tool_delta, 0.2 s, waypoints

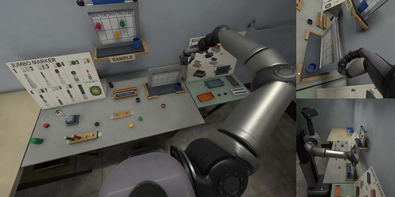R 228 404 502, 2 100 -1, -87 2 50, 19, tips 13 25 104, 20 57 105, 5 56 105, -8 34 51. Base. Head -12 59. Camera 1411, 0 86 52, 100 0 0

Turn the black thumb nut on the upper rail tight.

R500500500498500565485t501517494i498490497m500490496r500500498 B500500500
